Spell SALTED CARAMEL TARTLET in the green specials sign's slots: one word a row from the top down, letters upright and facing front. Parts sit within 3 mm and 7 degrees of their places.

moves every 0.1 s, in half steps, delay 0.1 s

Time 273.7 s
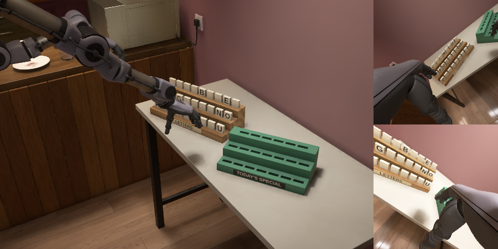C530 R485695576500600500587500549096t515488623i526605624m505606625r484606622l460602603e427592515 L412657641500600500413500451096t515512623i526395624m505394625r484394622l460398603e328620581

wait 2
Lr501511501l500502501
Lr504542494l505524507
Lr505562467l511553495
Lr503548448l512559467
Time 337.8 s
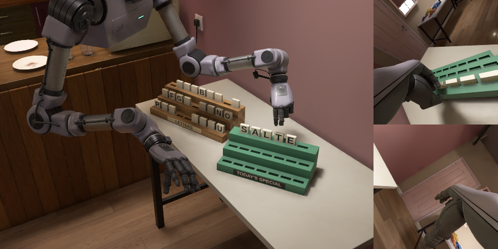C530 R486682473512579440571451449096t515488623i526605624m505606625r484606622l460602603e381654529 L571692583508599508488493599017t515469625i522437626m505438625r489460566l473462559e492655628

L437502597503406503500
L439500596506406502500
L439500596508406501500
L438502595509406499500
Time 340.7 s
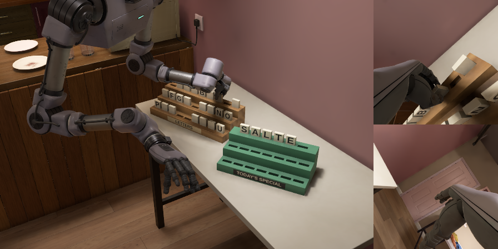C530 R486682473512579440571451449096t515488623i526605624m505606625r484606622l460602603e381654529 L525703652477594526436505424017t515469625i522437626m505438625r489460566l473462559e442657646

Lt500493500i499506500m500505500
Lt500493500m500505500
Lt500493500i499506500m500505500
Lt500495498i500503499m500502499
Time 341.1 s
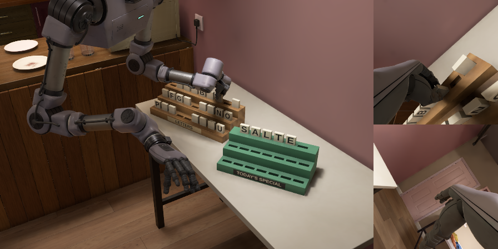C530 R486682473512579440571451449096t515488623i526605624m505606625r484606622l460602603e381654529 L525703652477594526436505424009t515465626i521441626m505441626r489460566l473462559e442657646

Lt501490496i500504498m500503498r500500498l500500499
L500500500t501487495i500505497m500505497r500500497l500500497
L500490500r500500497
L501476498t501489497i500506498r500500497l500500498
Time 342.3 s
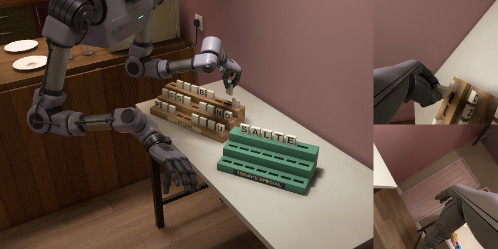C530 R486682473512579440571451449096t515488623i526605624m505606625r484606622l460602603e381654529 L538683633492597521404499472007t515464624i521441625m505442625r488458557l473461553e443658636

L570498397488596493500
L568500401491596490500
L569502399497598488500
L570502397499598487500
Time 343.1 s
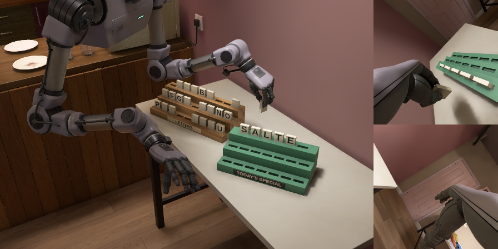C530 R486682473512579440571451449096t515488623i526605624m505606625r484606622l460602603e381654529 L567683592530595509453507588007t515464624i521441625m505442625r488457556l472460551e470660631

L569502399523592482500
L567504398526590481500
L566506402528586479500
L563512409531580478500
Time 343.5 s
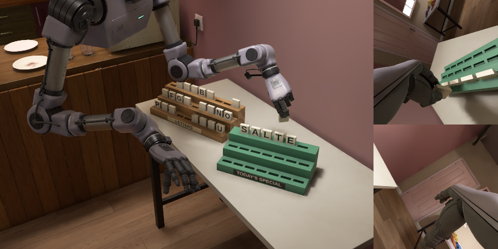C530 R486682473512579440571451449096t515488623i526605624m505606625r484606622l460602603e381654529 L582683571546589501514491599007t515464624i521441625m505442625r488457556l472460551e492653617

L549524425528564479500
L538540442522550483500
L521548466515532489500
L512548483509518493500
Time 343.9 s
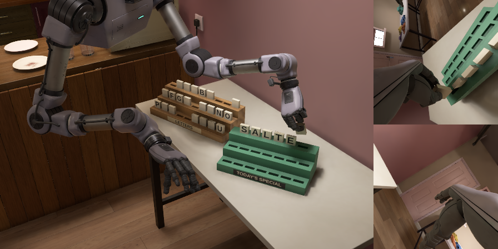C530 R486682472512579440571451449096t515488623i526605624m505606625r484606622l460602603e381654529 L591690558556583497546472584007t515464624i521441625m505442625r488457556l472460551e504643606

L506542492
L502534496
L500520500
L500510500
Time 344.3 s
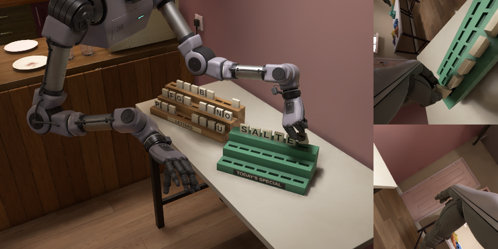C530 R486682473512579440571451449096t515488623i526605624m505606625r484606622l460602603e381654529 L592697557557582496549470582007t515464624i521441625m505442625r488457556l472460551e505642606

L500504500
hold
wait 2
L501508503496504500500
L503516503492508503500
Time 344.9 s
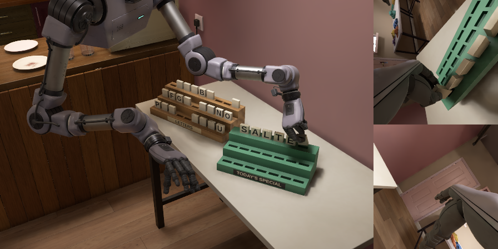C530 R486682473512579440571451449096t515488623i526605624m505606625r484606622l460602603e381654529 L592697557557582496549471582007t515464624i521441625m505442625r488457556l472460551e505642606

L500514504494508504500
L496504498
L493504497497500503500
L496506500495498507500
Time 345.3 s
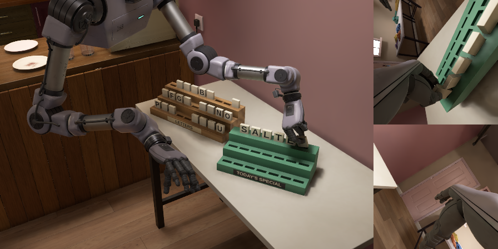C530 R486682473512579440571451449096t515488623i526605624m505606625r484606622l460602603e381654529 L591699557555583491553474581007t515464624i521441625m505442625r488457556l472460551e506642608

L508508506492496518500
L517508507490496528500
L520510509488496534500
L517512507490498533500
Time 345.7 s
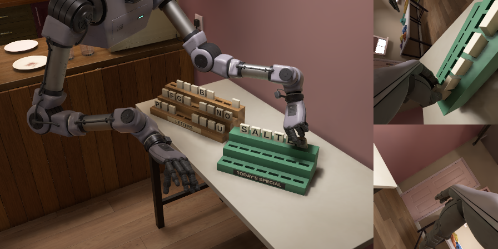C530 R486682473512579440571451449096t515488623i526605624m505606625r484606622l460602603e381654529 L593701558543589487553486584007t515464624i521441625m505442625r488457556l472460551e516636609

L511508505493498521500
hold
hold
hold
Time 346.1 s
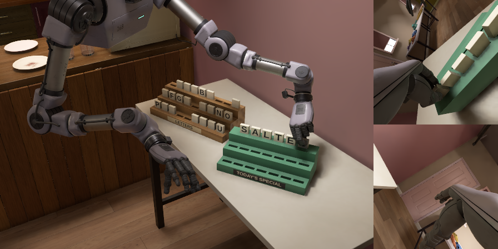C530 R486682473512579440571451449096t515488623i526605624m505606625r484606622l460602603e381654529 L594703558532593484553497585007t515464624i521441625m505442625r488457556l472460551e523629609

Lt500492498i500505499m500504498l500499500
Lt500497499i500502499m500501499
Lt500501500i500499500m500499500l500501500
L500498500l500501500
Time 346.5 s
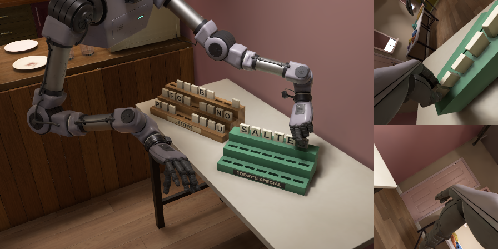C530 R486682473512579440571451449096t515488623i526605624m505606625r484606622l460602603e381654529 L594703558532593484553496585009t515465625i521441625m505441625r488457556l472460551e523629609

Li500499500m500499500
Lt500501500i500499500m500499500
Lt500503500i500497500m500497500
hold
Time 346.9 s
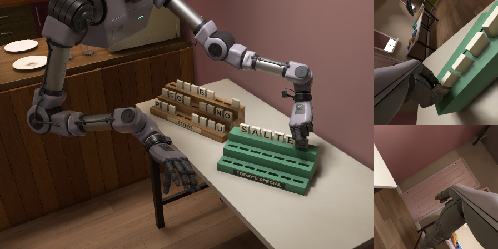C530 R486682473512579440571451449096t515488623i526605624m505606625r484606622l460602603e381654529 L594702558532593484553496585012t515466625i522439626m505440625r488457556l472461551e523629609

Lr500501503l500501503
Lr500501505l500501504
Lr500501505l500501505
L500490500r500501505l500501505
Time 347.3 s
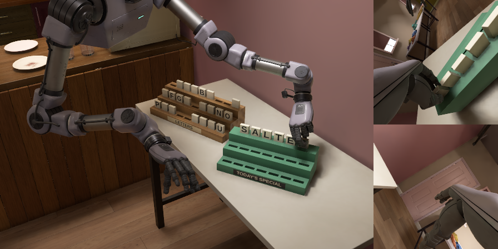C530 R486682473512579440571451449096t515488623i526605624m505606625r484606622l460602603e381654529 L594702558532593484553496585016t515469625i522437626m505437625r488458560l473462554e523629609

L497478501500498500500r500501505l500501504
L492466509498490504500r500501504l500500503
L484460522497482507500
L472462540495470511500
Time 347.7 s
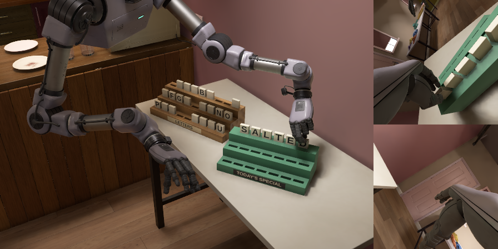C530 R486682472512579440571451449096t515488623i526605624m505606625r484606622l460602603e381654529 L593697559531594485549498587016t515469625i522437626m505437625r489460566l473462559e518636613

L459470554494456515500
L443486573492440518500i500501500
L433496586491428522500
L426502597492418523500
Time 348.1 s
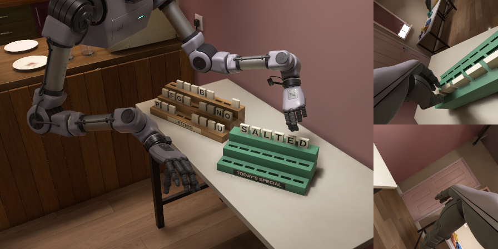C530 R486682472512579440571451449096t515488623i526605624m505606625r484606622l460602603e381654529 L584692572526596490517506598016t515469625i522437626m505437625r489460566l473462559e500652627

L422500601494412524500
L422500601495412522500
L422500601498410519500
L421502603502410516500
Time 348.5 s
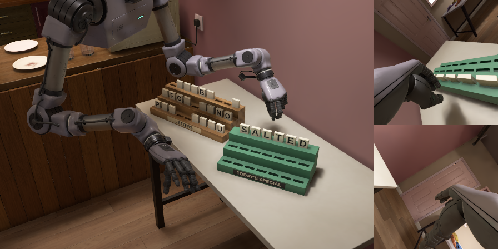C530 R486682473512579440571451449096t515488623i526605624m505606625r484606622l460602603e381654529 L568692593514599498457508590016t515469625i522438626m505437625r489460566l473462559e475659644

L421502603504408515500
L422502606510408513500
L424500602512410512500
L422502601514410508500
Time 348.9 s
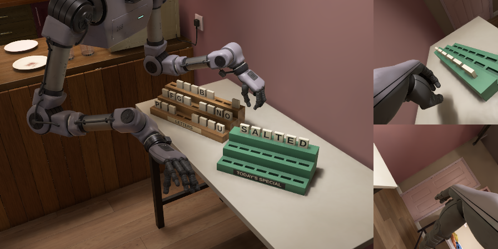C530 R486683473512579440571451449096t515488623i526605624m505606625r484606622l460602603e381654529 L551692614502600507411498546016t515469625i522438626m505437625r489460566l473462559e453659649

L422502601517410507500
L421502603522408505500
L420502605524408504500
L422502601525412502500
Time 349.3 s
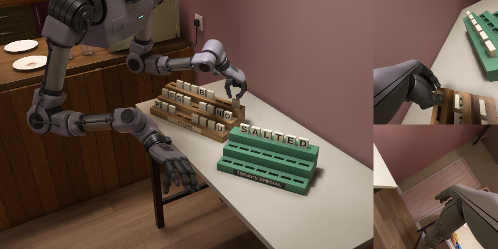C530 R486682473512579440571451449096t515488623i526605624m505606625r484606622l460602603e381654529 L535692635490598515402493484016t515469625i522438626m505437625r489460566l473462559e438656648

L425504599526416500500
L441512581525430498500
L453520565522442499500
L466524544518458499500
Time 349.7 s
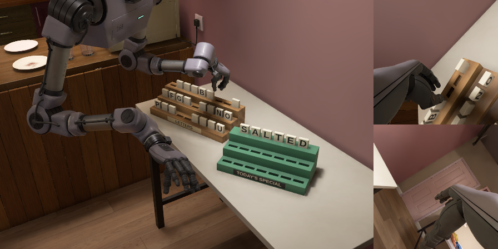C530 R486682473512579440571451449096t515488623i526605624m505606625r484606622l460602603e381654529 L521693653481596523424500435016t515469625i522438626m505437625r489460566l473462559e434654652

L478522530513474501500
L488516517506488501500
L493510510
L497504503
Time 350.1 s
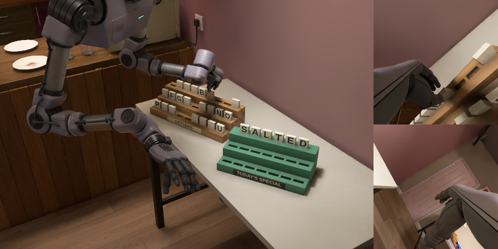C530 R486682473512579440571451449096t515488623i526605624m505606625r484606622l460602603e381654529 L517697659477594526436505423016t515469625i522438626m505437625r489460566l473462559e434654654

hold
hold
hold
L500512500
L498524499
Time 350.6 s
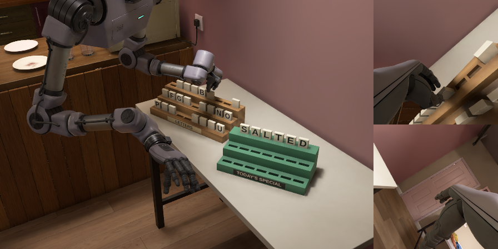C530 R486682473512579440571451449096t515488623i526605624m505606625r484606622l460602603e381654529 L516697659477594526436505423016t515469625i522438626m505437625r489460566l473462559e434654654

L498528499
L500524500
L500514500
hold
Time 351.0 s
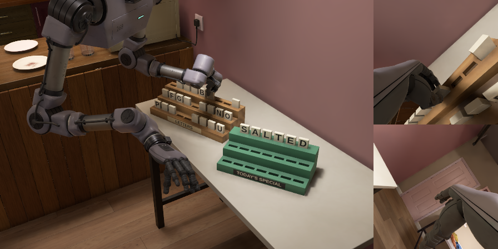C530 R486682473512579440571451449096t515488623i526605624m505606625r484606622l460602603e381654529 L516702659477594526436505423016t515469625i522438626m505437625r489460566l473462559e434654654

hold
hold
Lt500497500i500503500m500502500
Lt500494500i499506500m500505500
Li499506500m500505500
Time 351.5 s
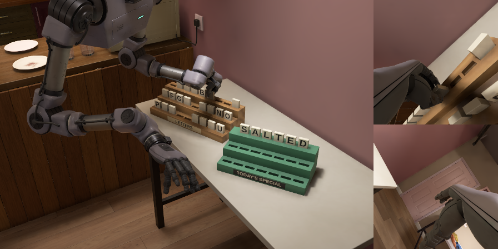C530 R486682473512579440571451449096t515488623i526605624m505606625r484606622l460602603e381654529 L516703659477594526436505423013t515467625i522439626m505438625r489460566l473462559e434654654

Li499507500m500505500
Lt500496499i500503499m500501499
Lt501491497i500504498m500502498r500500498l500500499
L501500498t501487496i500506497m500503498r500500497l500500497
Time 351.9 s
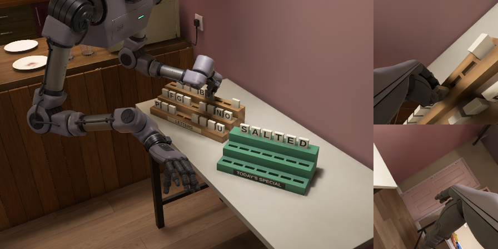C530 R486682473512579440571451449096t515488623i526605624m505606625r484606622l460602603e381654529 L516703659477594526436505423009t515466625i521443626m505441625r489460566l473462559e434654654

L501490498m500504498r500500497
L501476498i499508497m500505498r500500497l500500498
L501456498498504499500r500500497l500500498
L503442493497508501500r500500497l500500498
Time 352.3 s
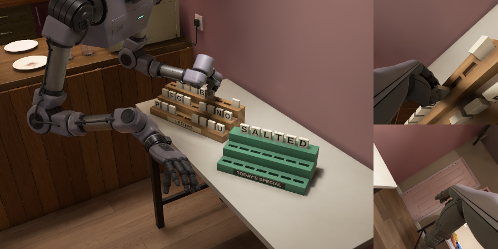C530 R486682473512579440571451449096t515488623i526605624m505606625r484606622l460602603e381654529 L516700659477594526436505424007t515464625i521443626m505441625r489460562l473462556e434654654

L507434483494518499500
L512434472491530501500t502488496i499507498r500499497l500499498
L518444458487548499500
L525456446484564497500
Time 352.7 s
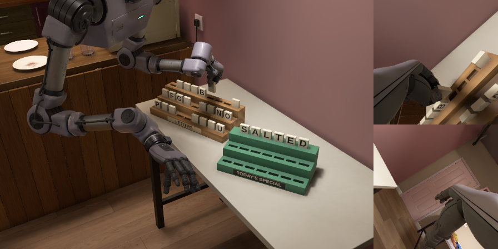C530 R486682473512579440571451449096t515488623i526605624m505606625r484606622l460602603e381654529 L518686655481595524424502435007t515464625i521442626m505441625r488459558l473462554e431653651

L528476436484574497500r500499498l500499498
L531490433485580496500
L532498429488584493500
L532502429491584492500
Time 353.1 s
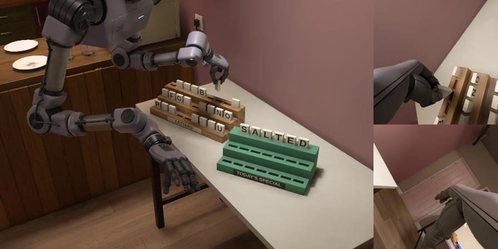C530 R486682472512579440571451449096t515488623i526605624m505606625r484606622l460602603e381654529 L525682641495598520402499483007t515464625i521442626m505441625r488458556l472460552e426651648

L530502430492582492500
L532500431495580491500
L527500442498568490500
L520502452499556491500
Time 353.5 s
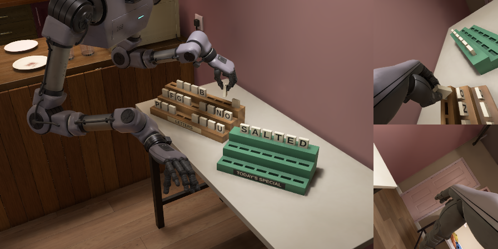C530 R486682473512579440571451449096t515488623i526605624m505606625r484606622l460602603e381654529 L532682627511598516407505538007t515464625i521442626m505441625r488458556l472460552e429652652

L514502467500540496500
L509502480499524497500
L504502491500512500500
L502502496500504500500
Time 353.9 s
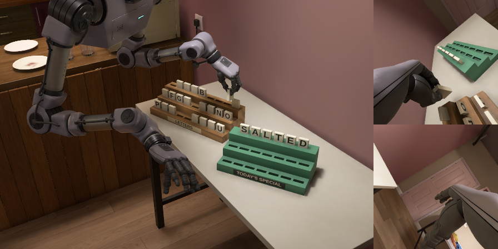C530 R486682473512579440571451449096t515488623i526605624m505606625r484606622l460602603e381654529 L535682621518598512420508559007t515464625i521442626m505441625r488458556l472460552e433653654

hold
L500500500
B499499500
B492493498
